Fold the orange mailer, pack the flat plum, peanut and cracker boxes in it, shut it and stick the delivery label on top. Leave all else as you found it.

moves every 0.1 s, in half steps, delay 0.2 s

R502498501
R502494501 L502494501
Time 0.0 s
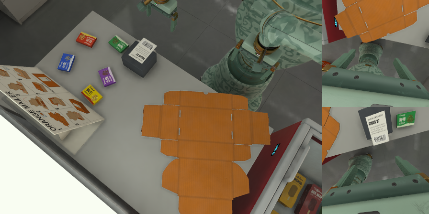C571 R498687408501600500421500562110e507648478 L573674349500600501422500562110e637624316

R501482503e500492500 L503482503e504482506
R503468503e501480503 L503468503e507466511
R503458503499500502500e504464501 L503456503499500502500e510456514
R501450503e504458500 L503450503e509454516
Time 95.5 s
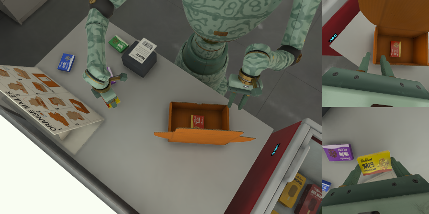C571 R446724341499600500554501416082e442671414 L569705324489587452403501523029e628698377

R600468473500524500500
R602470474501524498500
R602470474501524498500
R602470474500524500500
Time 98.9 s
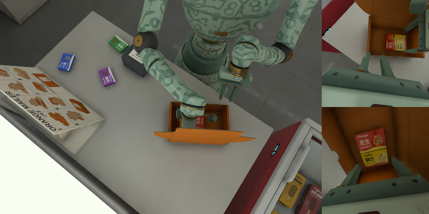C571 R524721315500600500492500400090e483672375 L559708337489587451403501523029e620702385

R502464501 L477508532e484504515
R502484501500500500500 L488504515e492500504
Le497500501
hold
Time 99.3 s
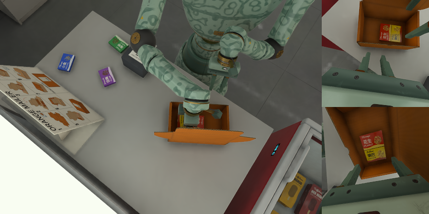C571 R524712315500600500492500400090e482668373 L553710345489587451403501523029e615704389

hold
Re506508502
Re517524506
Re528536511
Re534538511
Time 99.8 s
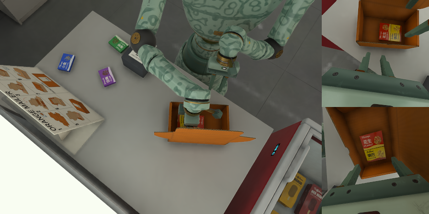C571 R524712315500600500492500400090e484670373 L553710345489587452403501523029e615704389

Re538538512
Re543536512
Re541528511
hold
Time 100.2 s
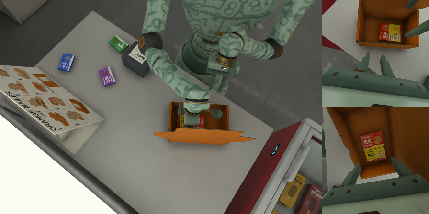C571 R524712315500600500492500400090e492678376 L553710345489587452403501523029e615704389

hold
hold
R490498505500508500500
R478496509498518499500e460494504
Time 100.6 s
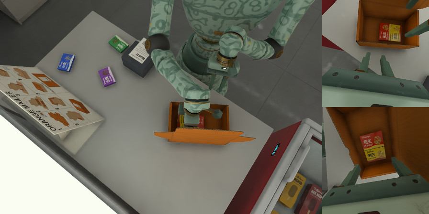C571 R524712315500600500492500400090e495680377 L553710345489587452403501523029e615704389

R456494515496534499500e427488511
R436492523494548498503e409486521
R423494533494558498500e408490534
R419496540494564498500
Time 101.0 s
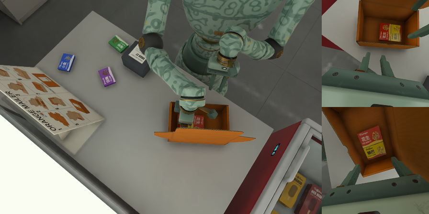C571 R517711318500600498472498404090e481678379 L553710345489587452403501523029e615704389

R420498547493568497500
R423502552493568497500
R425506557494568498500e429498565
R427508562494568498503e435498570
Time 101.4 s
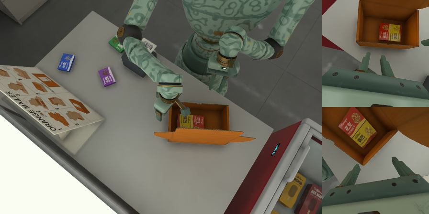C571 R500711327499600492430494429093e462677391 L553710345489587452403501523029e615704389

R429510565494568498500e438492575
R430512566494568500500e441486578
R430512568494568500500e446482580
R430514568494568498500e450478582
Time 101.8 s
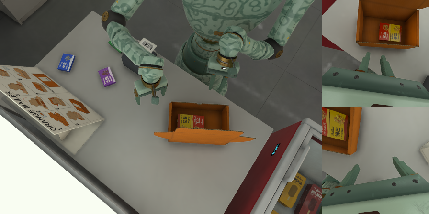C571 R486713338496599489406492467096e451677404 L553710345489587452403501523029e615704389

R429516565494568498500
R427516562494566500503
R426514560494566500500
R424516555493566497500
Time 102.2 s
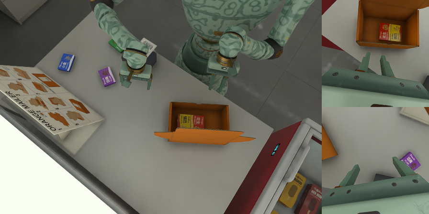C571 R468716355489599487404493526096e437669426 L553710345489587452403501523029e615704389

R418516548493568497500
R415514543494566500500
R418510536494560500500e485440535
R428508526494552498500e489448524
